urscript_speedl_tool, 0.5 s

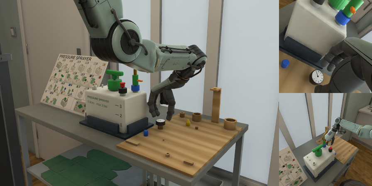R 87 317 911, 0 100 0, -69 0 73, 48, tips 19 23 148, 31 89 150, 8 90 150, -13 49 80. Base. Camera 385, 0 24 97, 100 1 0

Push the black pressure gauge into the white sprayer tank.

speedl(in_tool([0.011, 0.000, 0.043, 0.00, 0.00, 0.00]), a=5)
rq_move(149)
set_thumb([0.000, 0.000, 0.000])
set_index([0.000, 0.000, 0.000])
set_middle([0.000, 0.000, 0.000])
set_ring([0.000, 0.000, 0.000])
set_base([0.000, 0.000, 0.000])
